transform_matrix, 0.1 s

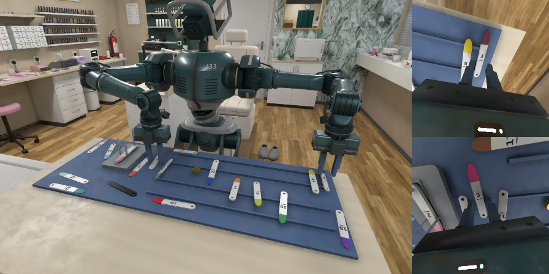R 443 -52 26, 0 0 -100, -11 99 0, 27. L 405 499 51, 0 0 -100, 0 100 0, 26. Base. Camera 1073 310 442, -87 -25 -43, -27 96 0
right matrix: -0.994 -0.111 -0.005 0.443 -0.111 0.994 0.003 -0.052 0.004 0.003 -1.000 0.026; gripper: 0.027
left matrix: -1.000 0.002 -0.004 0.405 0.001 1.000 0.002 0.499 0.004 0.002 -1.000 0.051; gripper: 0.026
base: 0.000 0.000 0.000

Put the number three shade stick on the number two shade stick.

right matrix: -0.994 -0.111 -0.004 0.443 -0.111 0.994 0.003 -0.052 0.003 0.003 -1.000 0.020
left matrix: -1.000 0.002 -0.004 0.405 0.002 1.000 0.002 0.498 0.004 0.002 -1.000 0.051
